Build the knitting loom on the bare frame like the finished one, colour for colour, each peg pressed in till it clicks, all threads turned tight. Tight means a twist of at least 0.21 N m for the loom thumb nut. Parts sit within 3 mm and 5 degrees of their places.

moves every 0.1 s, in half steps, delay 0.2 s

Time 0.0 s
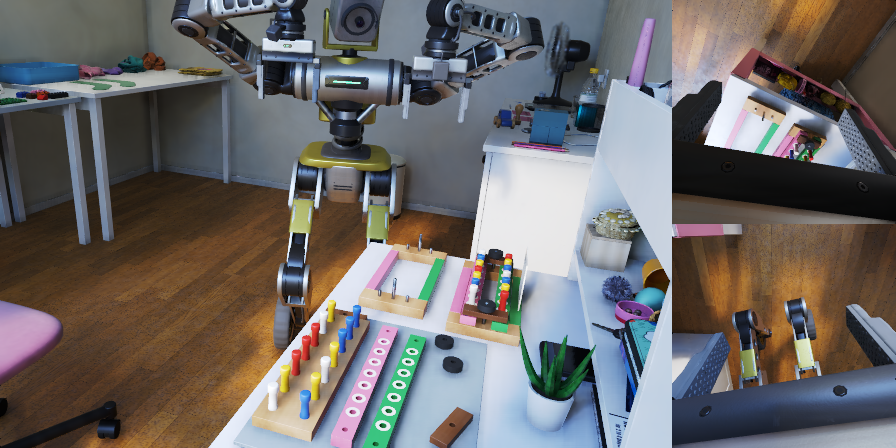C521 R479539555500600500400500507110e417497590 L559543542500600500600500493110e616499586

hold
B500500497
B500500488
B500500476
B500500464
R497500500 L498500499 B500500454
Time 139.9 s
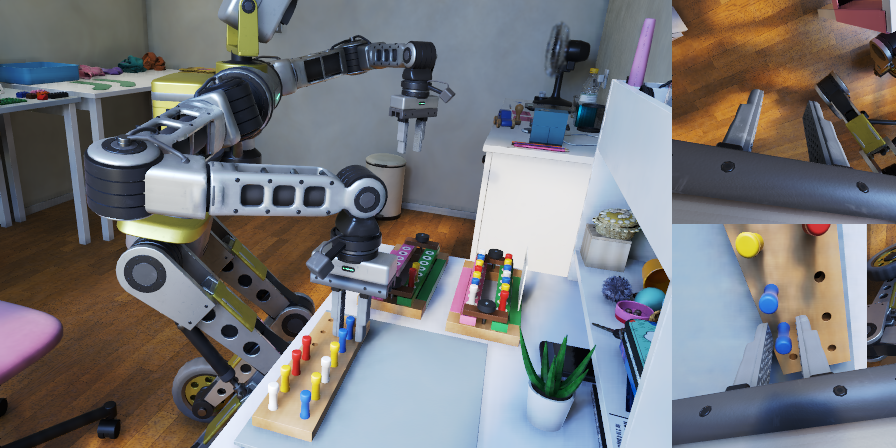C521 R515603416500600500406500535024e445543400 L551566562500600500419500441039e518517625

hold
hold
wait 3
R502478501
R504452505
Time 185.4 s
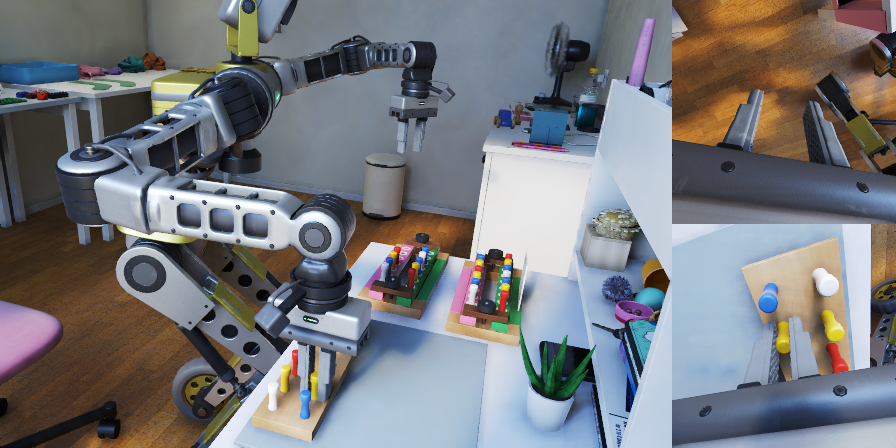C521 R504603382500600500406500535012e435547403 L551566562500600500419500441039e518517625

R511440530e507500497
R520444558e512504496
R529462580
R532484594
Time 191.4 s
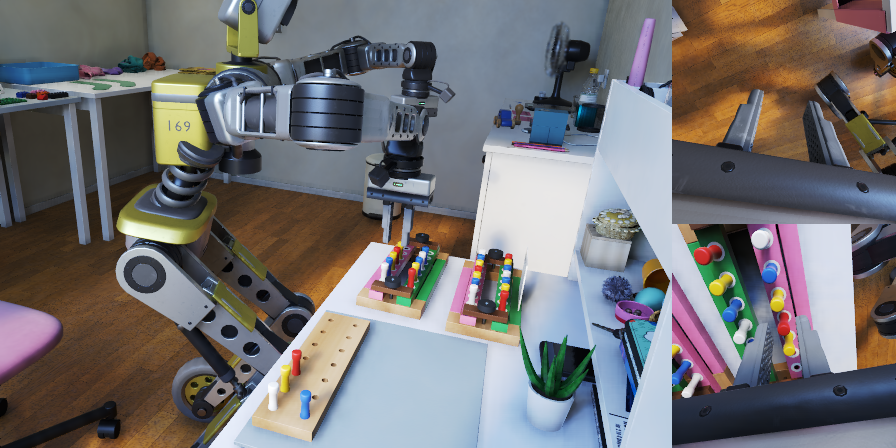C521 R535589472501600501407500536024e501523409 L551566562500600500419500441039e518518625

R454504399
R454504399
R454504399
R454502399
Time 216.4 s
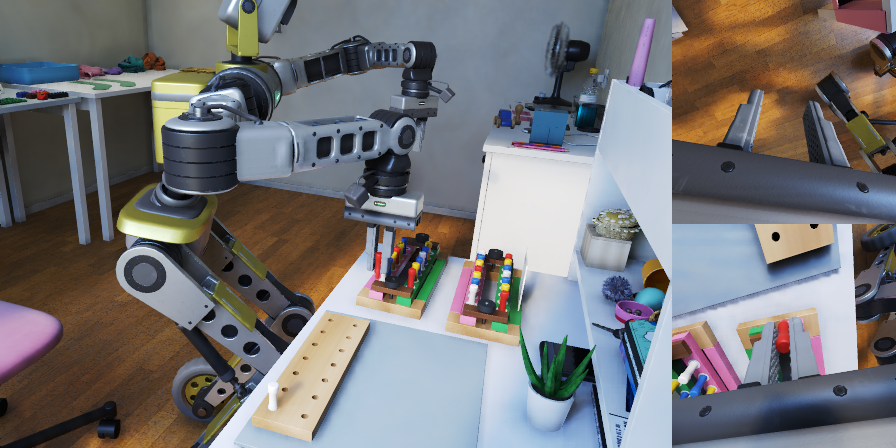C521 R528588443500600500406500535012e468534397 L551566562500600500419500441039e518517625

R555494595e611472547
R557494596
R558492595
R555494595
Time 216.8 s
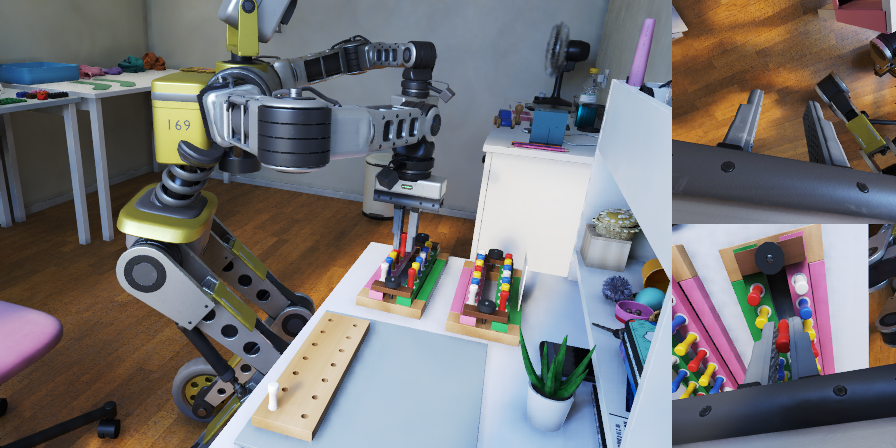C521 R540586464500600500407500536012e494528405 L551566562500600500419500441039e518517625

R555496592
R549510583e569494573
R540524568e551500560
R522534538
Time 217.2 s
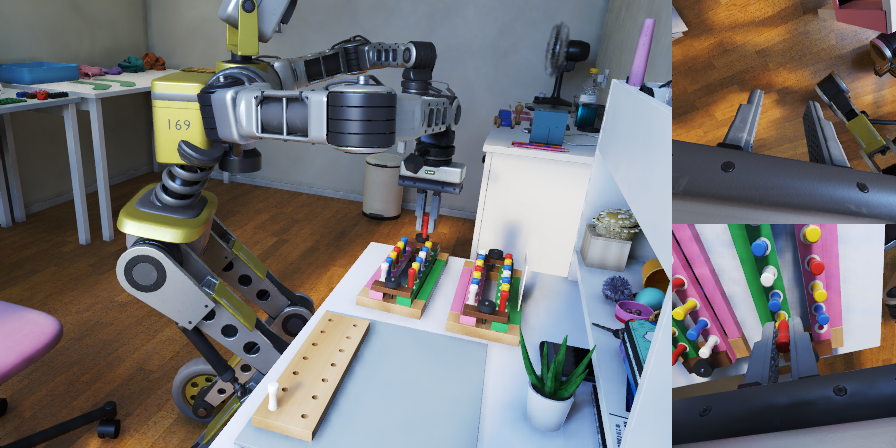C521 R552586484500600500407500536012e515525420 L551566562500600500419500441039e518517625

R506536512
R500524500
hold
hold
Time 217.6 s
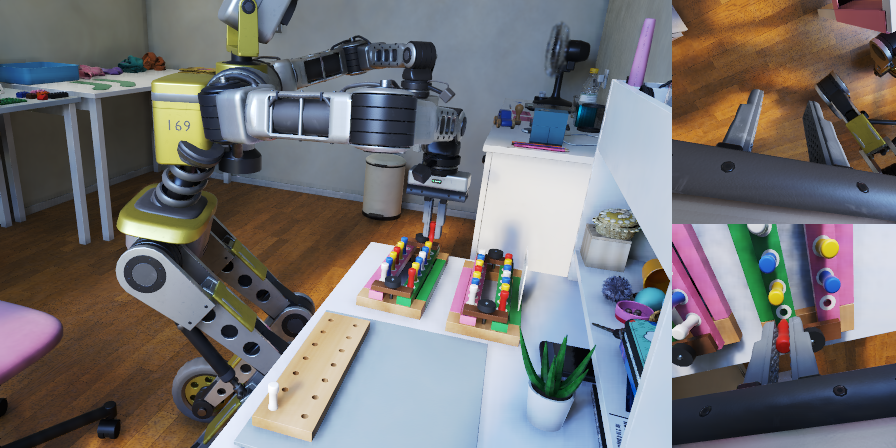C521 R556593491500600500407500535012e522526428 L551566562500600500419500441039e518518625

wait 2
R501510498
R498518499
R498522499
R500520500
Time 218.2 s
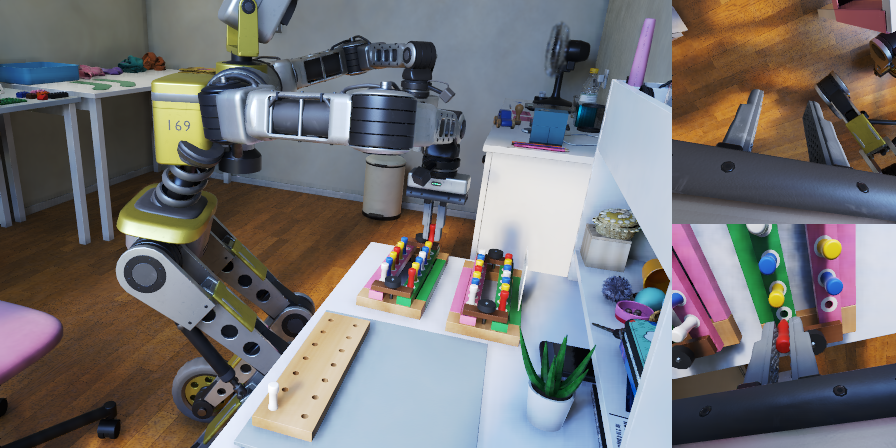C521 R556594491500600500406500535012e522527428 L551566562500600500419500441039e518518625

R502516501
R500512500
R500510500
hold
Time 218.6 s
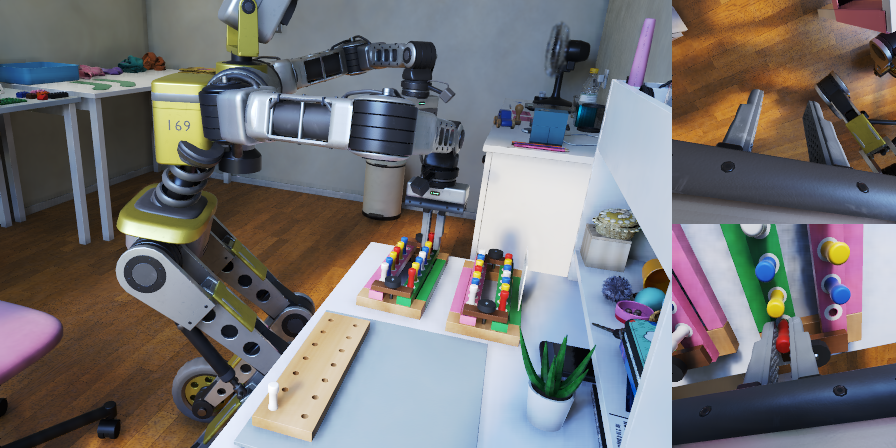C521 R556598491500600500406500535012e522529429 L551566562500600500419500441039e518518625

hold
hold
R501514498
R500522497
R500524497
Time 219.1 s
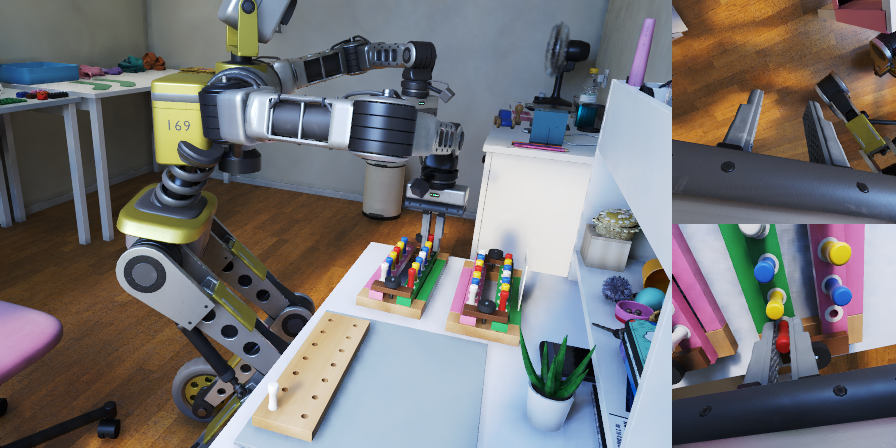C521 R556598491500600500407500535012e522530429 L551566562500600500419500441039e518518625

R500524497
hold
hold
R500510497
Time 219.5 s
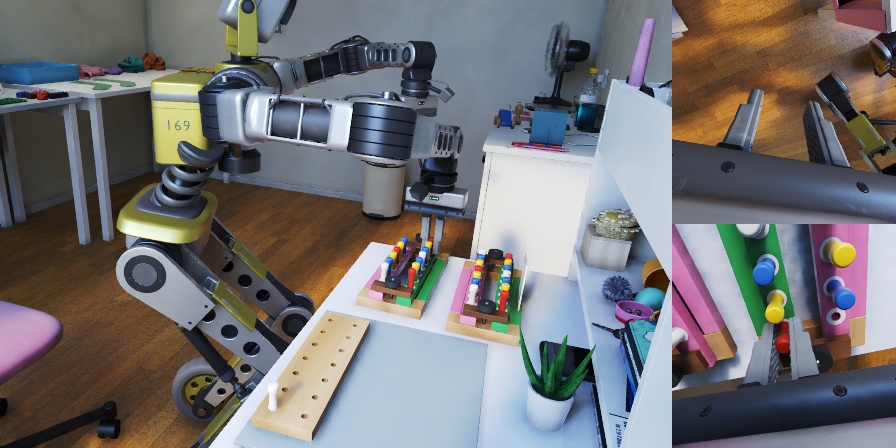C521 R556600491501600500406501535012e522530428 L551566562500600500419500441039e518518625

R500500500
R500498500
hold
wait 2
R500498500500500500512
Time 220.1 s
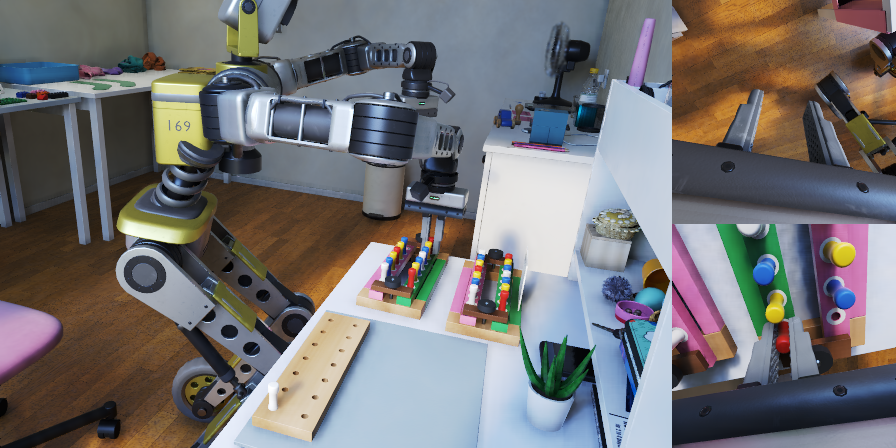C521 R556600491500600500406500535012e522530429 L551566562500600500419500441039e518518625

hold
R500494500
R498474499
R496452492
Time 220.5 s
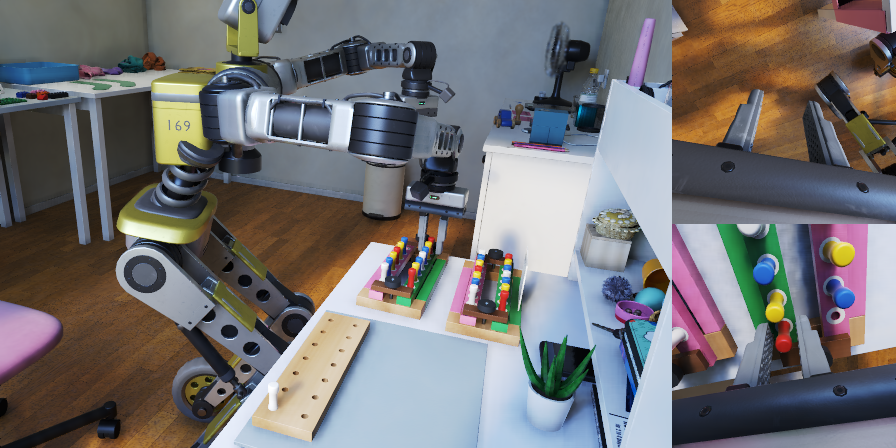C521 R556600491500600500406500535024e522530429 L551566562500600500419500441039e518517625

R481448465
R464460433
R454480413
R448496407e418502425
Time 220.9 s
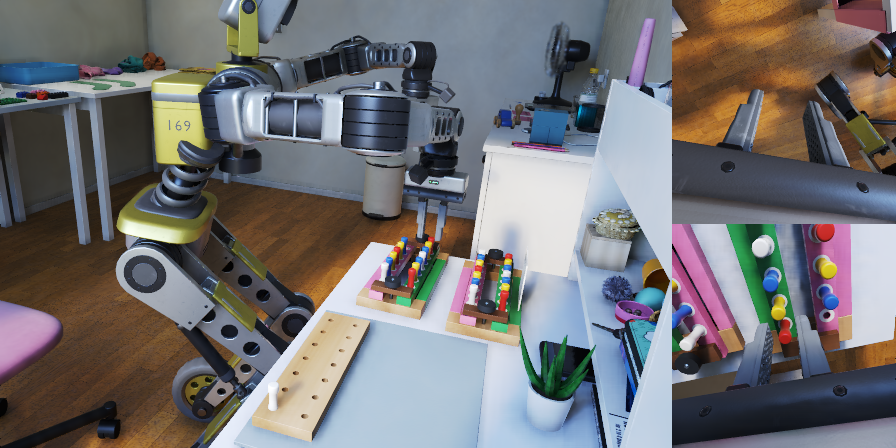C521 R553590486500600500406500535024e519527425 L551566562500600500419500441039e518518625

R446502403e411506432
R446502403e400514434
R446504403e396516446
R446504403
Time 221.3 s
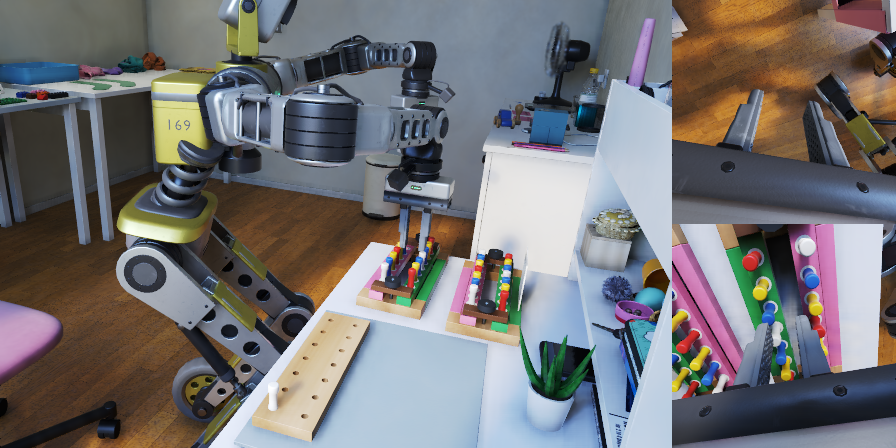C521 R542589465501600501406500535024e502527409 L551566562500600500419500441039e518517625

R446502403
R447502401
R449502403
R446502403
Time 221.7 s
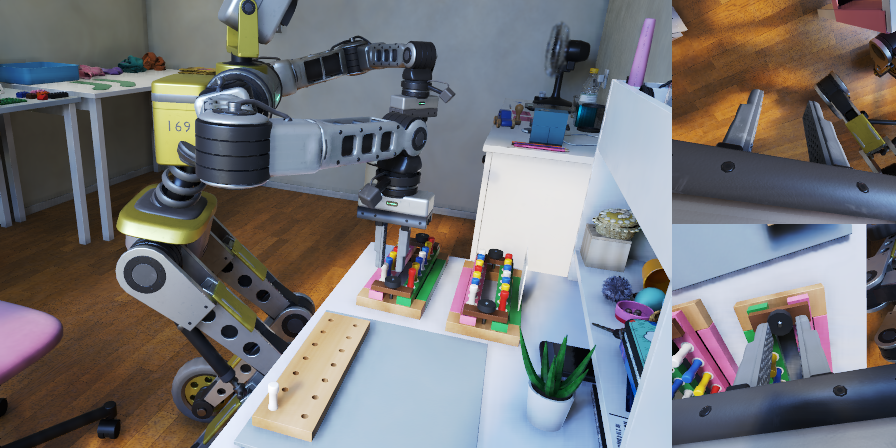C521 R530589444501600501406500535024e477532399 L551566562500600500419500441039e518518625

R446504403
R447504401
R447502401
R446502403
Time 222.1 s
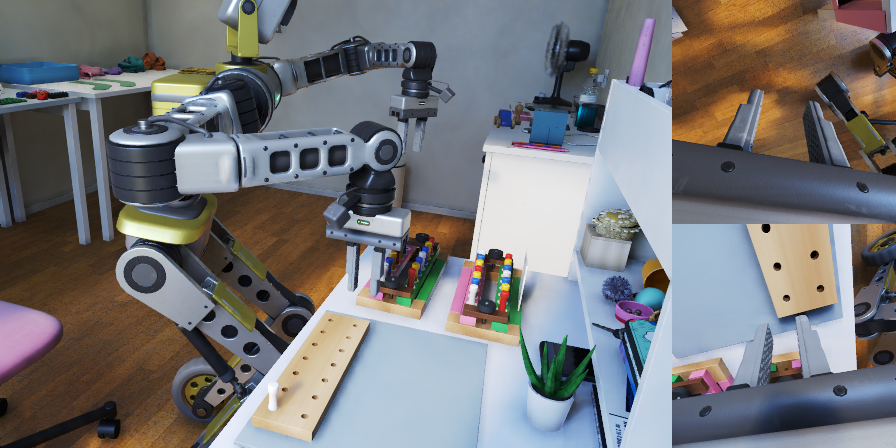C521 R518590423501600501406500535024e453538398 L551566562500600500419500441039e518518625

R446502403e438518522
R448502404
R448504404
R448504404e467504516
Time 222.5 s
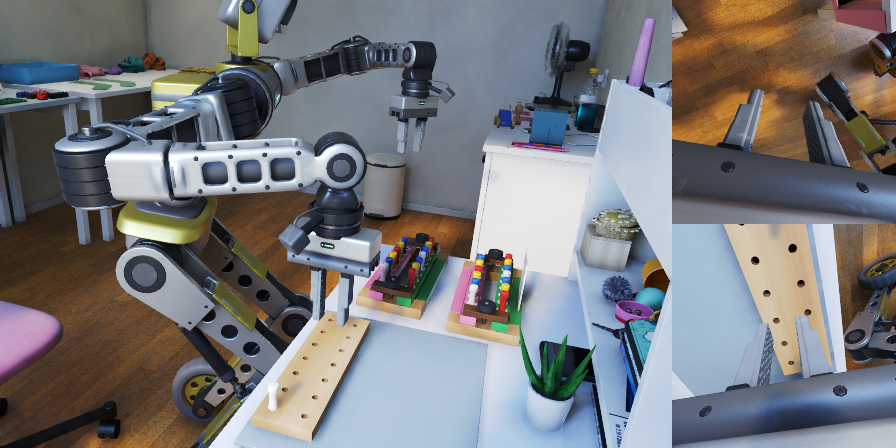C521 R506590402501600501407500536024e436541402 L551566562500600500419500441039e518518625

R451502409e474506513
R456502420e484502508
R470512445e492500504
R485522470e496502502
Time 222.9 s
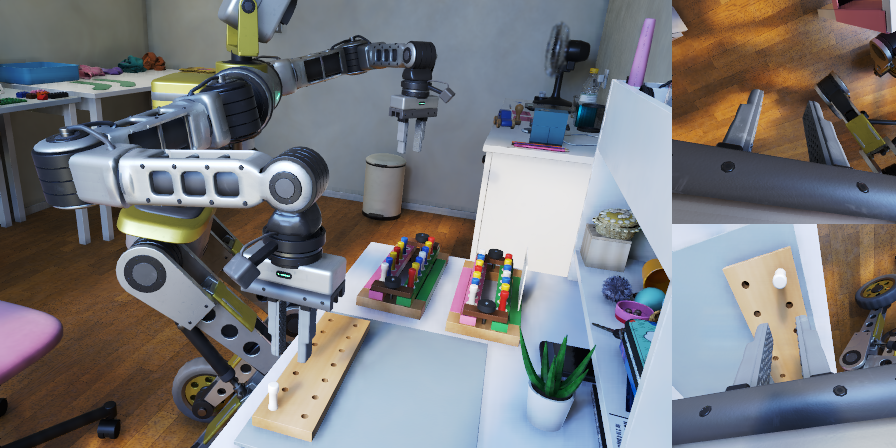C521 R495591382501600501407500536024e428543406 L551566562500600500419500441039e518517625

R494516488
hold
hold
hold
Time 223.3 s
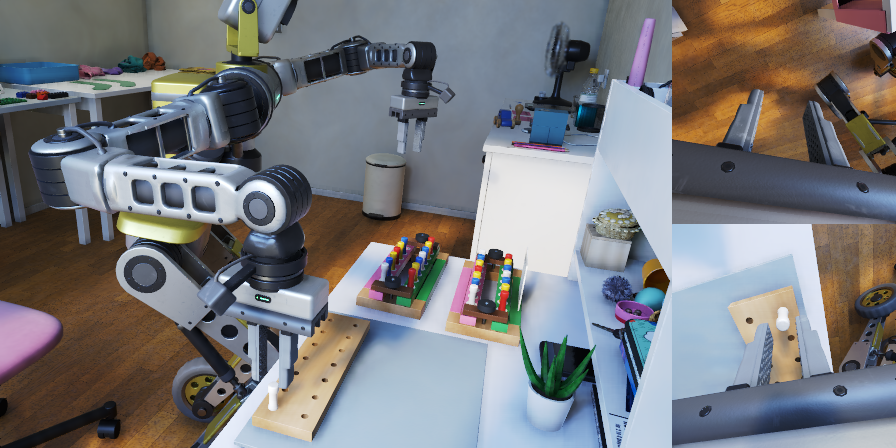C521 R492594376500600501406500535024e426543407 L551566562500600500419500441039e518518625

R500514500
R503528500
R501534498
R500532500
R500526500
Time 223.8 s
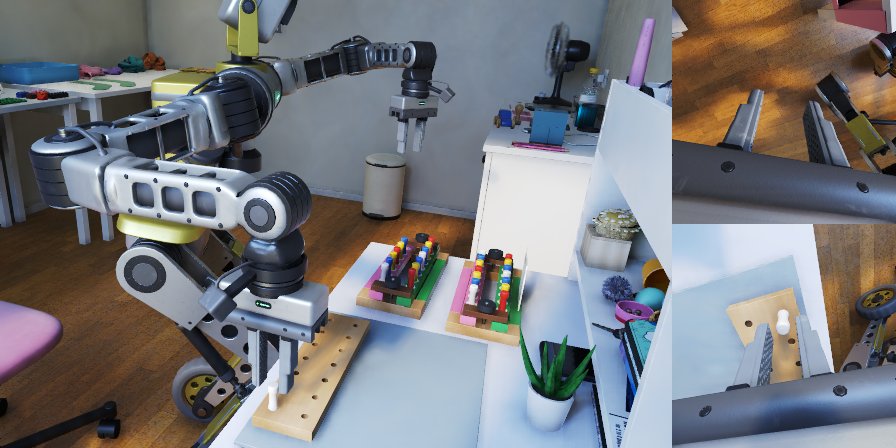C521 R492597376500600500406500535024e427543407 L551566562500600500419500441039e518517625

R500520500
R500510500
hold
hold
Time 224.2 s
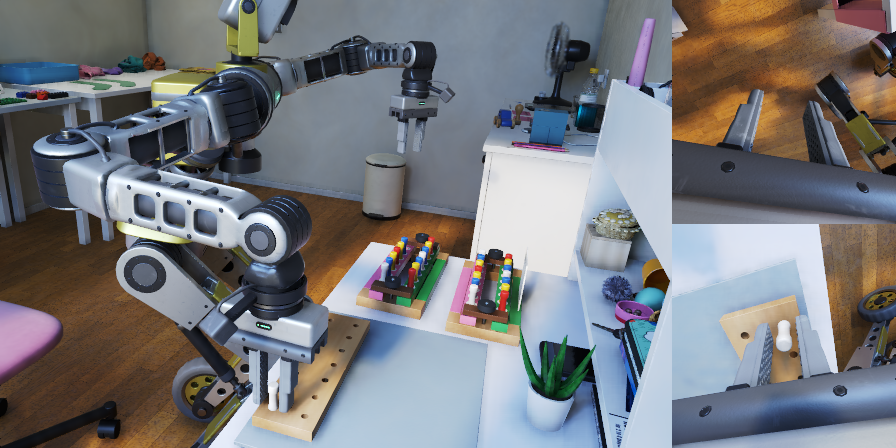C521 R492603376500600500406500535024e427543406 L551566562500600500419500441039e518517625

R500500500500500500477
hold
hold
hold
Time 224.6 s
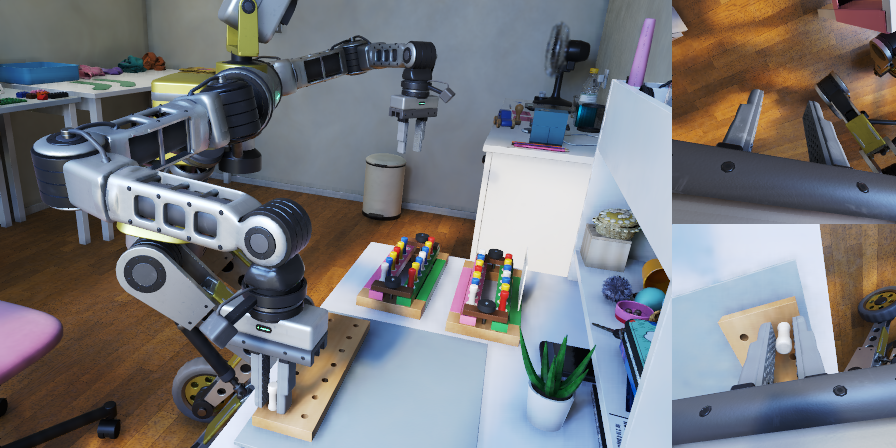C521 R492603376500600500406500535012e427543406 L551566562500600500419500441039e518517625

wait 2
R502476501e499506502
R504450505
R512440528
R524446556
